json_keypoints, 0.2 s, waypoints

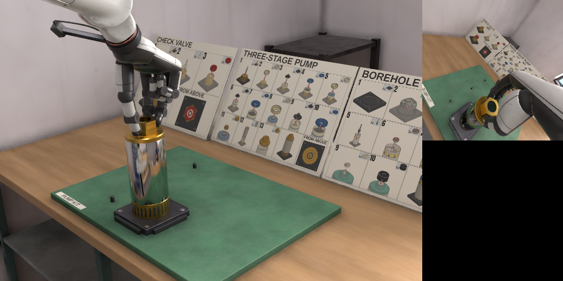R 566 131 240, -1 0 -100, 93 36 -1, 42, tips 20 35 176, 34 97 178, 9 99 178, -14 60 80, -31 60 72. Base. Camera -61 -712 594, 65 67 -36, 71 -71 -4
{"arm": {"points": [567.5, 130.3, 360.3, 537.1, 119.7, 240.6, 594.9, 141.6, 239.9], "thumb": [20.4, 34.6, 176.1], "index": [33.5, 96.6, 177.6], "middle": [9.1, 98.6, 178.1], "ring": [-14.2, 59.6, 79.8], "little": [-31.1, 59.7, 72.5]}, "base": [0.0, 0.0, 0.000]}

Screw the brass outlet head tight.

{"arm": {"points": [566.1, 132.1, 360.5, 542.1, 127.5, 240.7, 588.6, 136.0, 240.4], "thumb": [24.5, 48.5, 173.1], "index": [33.3, 91.6, 176.6], "middle": [8.9, 90.1, 175.8], "ring": [-14.2, 61.5, 78.9], "little": [-30.4, 59.4, 72.6]}}
